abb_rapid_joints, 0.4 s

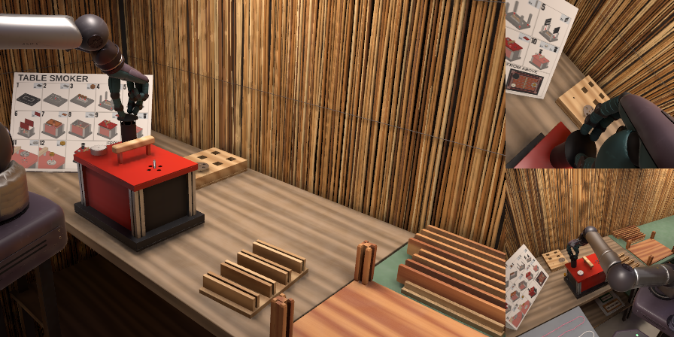R joints -67 67 -90 103 90 54 -38, 589 109 255, 1 0 -100, 100 -7 1, 23, tips 15 28 124, 24 66 125, 6 66 125, -10 40 66, -21 39 60. Torso joints 786. Base. Camera -473 -705 654, 84 37 -39, 41 -91 2
MoveAbsJ [-67.4,66.9,-90.5,102.5,89.6,54.3,-38.3], vmax, fine, tool0;
g_MoveTo 23.3;
Set_thumb [14.8,27.6,124.0];
Set_index [23.5,66.1,125.1];
Set_middle [5.9,65.8,124.8];
Set_ring [-9.5,40.2,66.1];
Set_little [-21.2,39.2,59.7];
Set_torso [786.3];
Set_base [0.0,0.0,0.0];

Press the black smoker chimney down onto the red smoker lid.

MoveAbsJ [-67.1,67.5,-89.0,103.1,91.0,53.2,-39.2], vmax, fine, tool0;
Set_thumb [14.6,27.6,124.1];
Set_index [23.7,66.0,125.2];
Set_middle [6.4,66.5,125.4];
Set_ring [-9.6,40.3,65.4];
Set_little [-21.0,38.4,59.7];
Set_base [0.2,0.1,0.0];
